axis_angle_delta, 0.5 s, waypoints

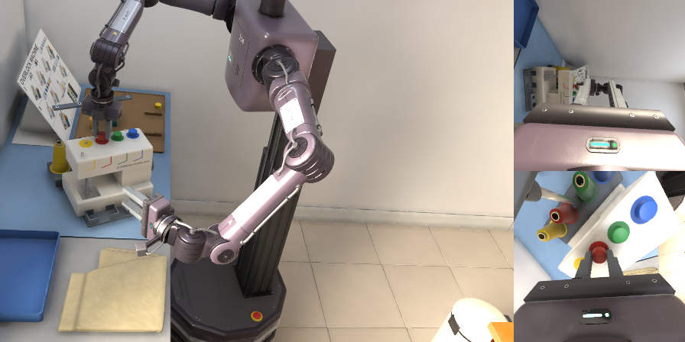R 512 -61 244, 0 0 -100, -91 41 0, 27. L 486 395 379, 56 -83 0, 0 -1 100, 32. Base. Camera 627 1388 1282, -33 -72 -61, -94 28 18

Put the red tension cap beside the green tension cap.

right position: 0.1 0.0 -0.9; rotation: -0.70 0.58 -0.41 0.1; gripper: 0.0
left position: 0.0 0.0 0.0
base: 0.0 0.0 0.0
